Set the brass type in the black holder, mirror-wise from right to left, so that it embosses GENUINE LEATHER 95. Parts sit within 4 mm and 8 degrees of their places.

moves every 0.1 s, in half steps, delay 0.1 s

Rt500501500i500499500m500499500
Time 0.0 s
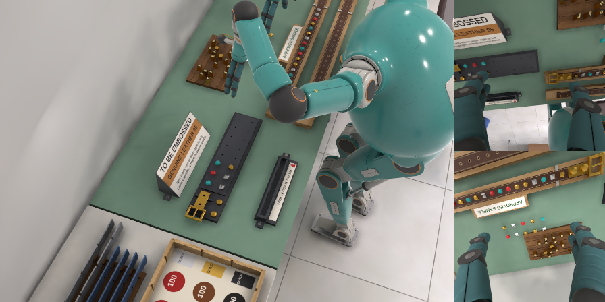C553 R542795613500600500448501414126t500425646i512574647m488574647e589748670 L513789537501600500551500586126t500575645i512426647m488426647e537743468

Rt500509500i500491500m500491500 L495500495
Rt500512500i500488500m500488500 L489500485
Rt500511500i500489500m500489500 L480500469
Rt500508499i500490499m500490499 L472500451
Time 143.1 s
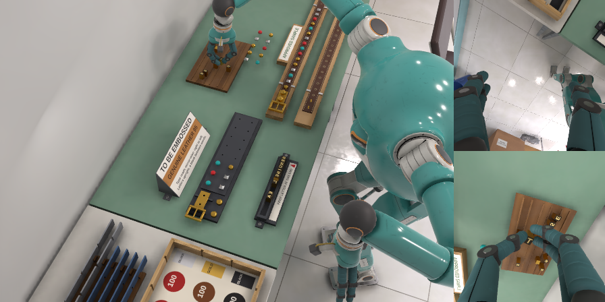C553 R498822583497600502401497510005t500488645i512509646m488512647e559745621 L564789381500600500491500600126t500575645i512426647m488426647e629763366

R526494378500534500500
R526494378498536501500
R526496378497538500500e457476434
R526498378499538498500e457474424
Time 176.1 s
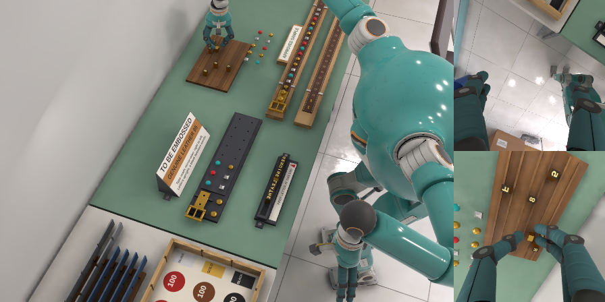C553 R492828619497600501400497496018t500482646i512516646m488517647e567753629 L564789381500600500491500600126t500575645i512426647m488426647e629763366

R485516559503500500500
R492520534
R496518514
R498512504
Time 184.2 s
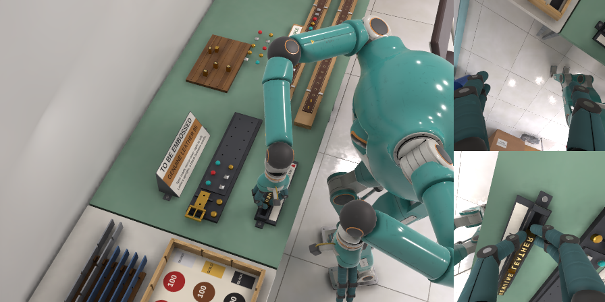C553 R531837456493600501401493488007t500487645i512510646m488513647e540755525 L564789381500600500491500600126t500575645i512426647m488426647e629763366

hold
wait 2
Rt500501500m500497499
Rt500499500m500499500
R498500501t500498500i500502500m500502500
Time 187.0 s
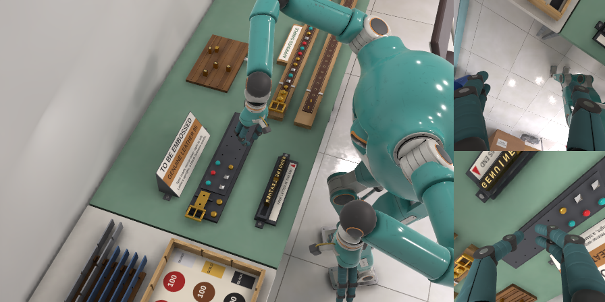C553 R518823512495600499417495444017t500483646i512517646m488517647e537744586 L564789381500600500491500600126t500575645i512426647m488426647e629763366

R471496621502464499500e538510600
R472498623503462500500e544514595
R471500624503460500500e547516587
R472502623502462499500e552514580
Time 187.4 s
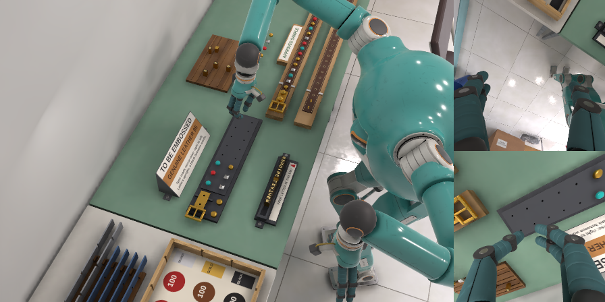C553 R512823535496600498434496425017t500483646i512517646m488517647e544746603 L564789381500600500491500600126t500575645i512426647m488426647e629763366

R472502623502462499500
R472504623502462499500
R471506621502464499500
R472508623503464500500
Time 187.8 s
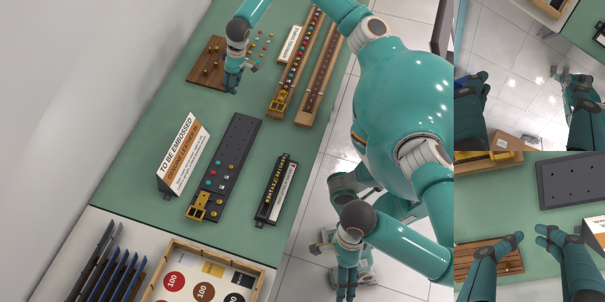C553 R505823566497600497461496408017t500483646i512517646m488517647e558751622 L564789381500600500491500600126t500575645i512426647m488426647e629763366

R474508622501464502500e542508535
R474508622500466500500
R473510620500470500500
R471512621500472500500
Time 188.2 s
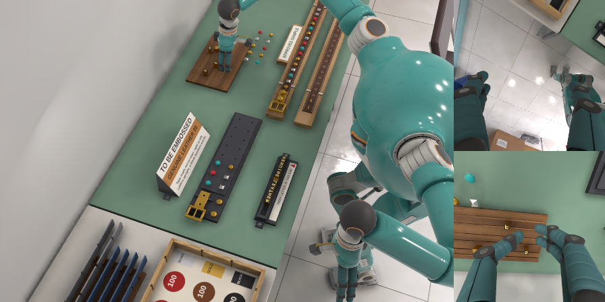C553 R499825592498600496485496401017t500483646i512517646m488517647e566753629 L564789381500600500491500600126t500575645i512426647m488426647e629764366

R471512621501472502500
R476514609503476500500
R483516587503484500500e494508500
R488518559501488502500e492502497
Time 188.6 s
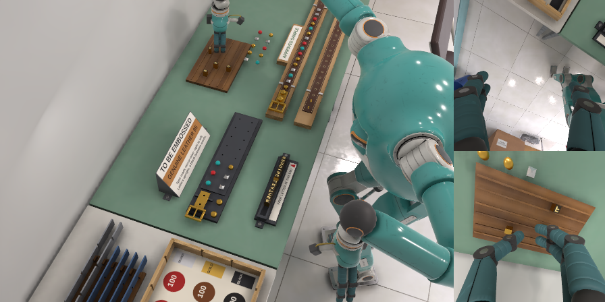C553 R494828617499600496503496400017t500483646i512517646m488517647e567756630 L564789381500600500491500600126t500575645i512426647m488426647e629763366

R492518534500492500500e492506497
R495516515e496508498
R498512504501498502500e498506501
R499506498
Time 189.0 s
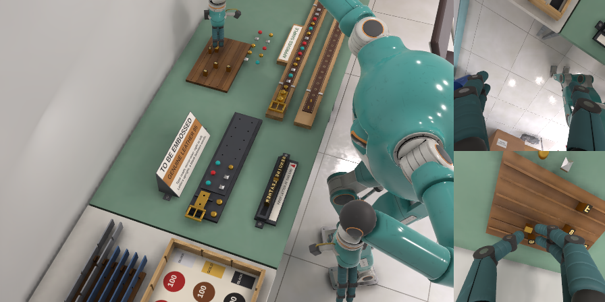C553 R492832624499600496508496400017t500483646i512517646m488517647e566757630 L564789381500600500491500600126t500575645i512426647m488426647e629763366

hold
R500500500
hold
hold
hold
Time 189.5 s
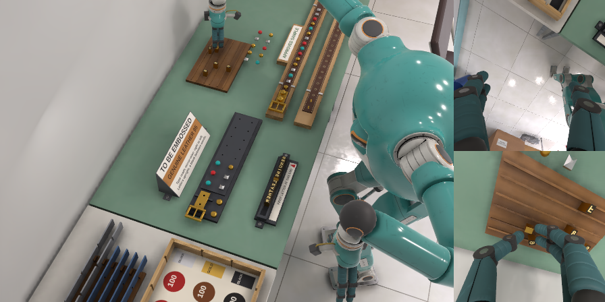C553 R492832624499600496508496400017t500483646i512517646m488517647e566758630 L564789381500600500491500600126t500575645i512426647m488426647e629763366

R503506500500502500500
R506510500
R506510500499502498500
R503510500
R500516500
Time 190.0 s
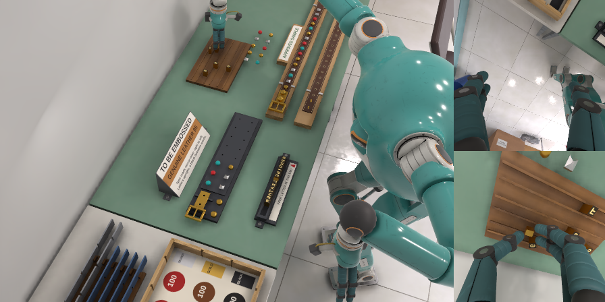C553 R493834624499600496507496400017t500483646i512517646m488517647e566758630 L564789381500600500491500600126t500575645i512426647m488426647e629763366

R500520500
R500518500
R500514500
hold
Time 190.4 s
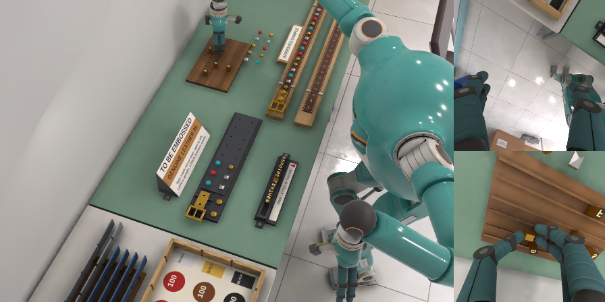C553 R493838624500600496507496400017t500483646i512517646m488517647e565759630 L564789381500600500491500600126t500575645i512426647m488426647e629763366

R499502498
hold
R500500500
Rt500504500i500496500m500495499
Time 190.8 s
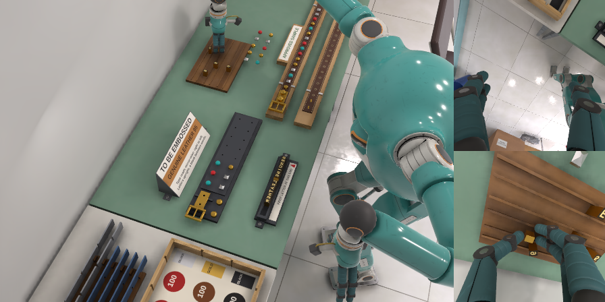C553 R493839624499600496507496400017t500483646i512517646m488517647e565759630 L564789381500600500491500600126t500575645i512426647m488426647e629763366

Rt500505500m500494499
Ri500495500
Rt500503499i500498499
hold
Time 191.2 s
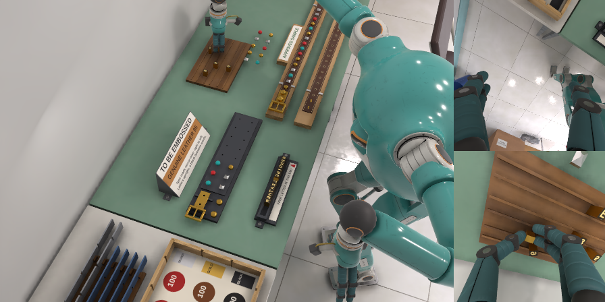C553 R493839624500600496507496400010t500486646i512512646m488514647e565759630 L564789381500600500491500600126t500575645i512426647m488426647e629763366

Rt500504498i500498499m500496499
hold
R501500502t500503499
hold
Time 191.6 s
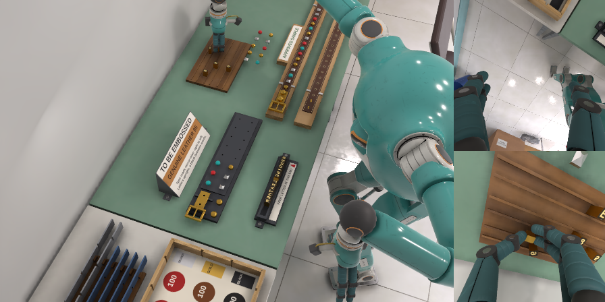C553 R493839624499600496507496400008t500487645i512511645m488514647e565759630 L564789381500600500491500600126t500575645i512426647m488426647e629763366

R500500503
R500498503
R500492500
R500480500
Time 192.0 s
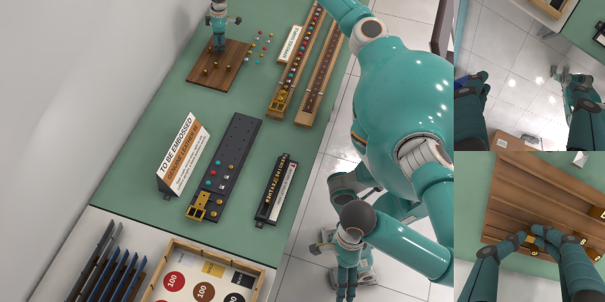C553 R493838624500600496507496400008t500487645i512510645m488514647e565759630 L564789381500600500491500600126t500575645i512426647m488426647e629763366

R500464500
R502452493500502500500
R508450469500508500500
R512454438500514500500e514476501
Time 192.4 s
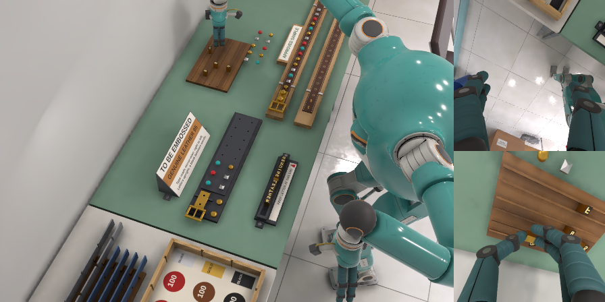C553 R494829622499600496504496400008t500487645i512510645m488514647e568757631 L564789381500600500491500600126t500575645i512426647m488426647e629763366

R519468406502520499500e505478496
R524480383502524499500e496484493
R526488373500526500500e488488489
R525490371500530500500e478486482
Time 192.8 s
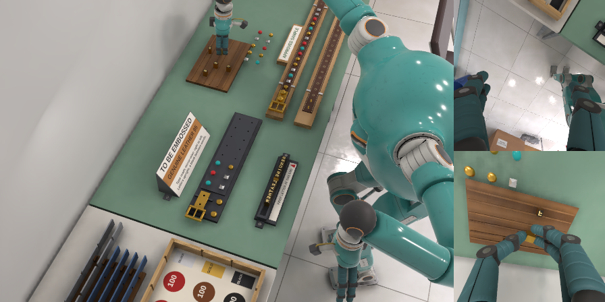C553 R499823598498600497487497401008t500487645i512510645m488514647e567753630 L564789381500600500491500600126t500575645i512426647m488426647e629763366

R525492371499532498500
R525492371499534498500
R526492373500536500500
R528496371500538500500e449482449
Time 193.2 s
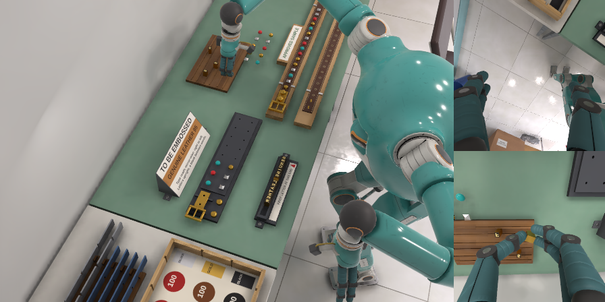C553 R504822573498600498466498406008t500487645i512510645m488514647e561751625 L564789381500600500491500600126t500575645i512426647m488426647e629763366

R527498370499538498500m500495498e446480438
R527498370499540498500e443482430
R526500373498540501500e444486421
R526500373498540501500e448482410
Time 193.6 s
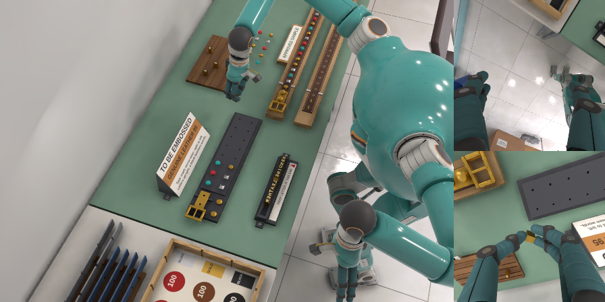C553 R510821545498600499441498420008t500487645i512510645m488513647e549747611 L564789381500600500491500600126t500575645i512426647m488426647e629763366

R528504371499540498500e450488400
R527504370498540501500e456490392
R528506371498538501500e465490387
R528506371498536501500e472494383
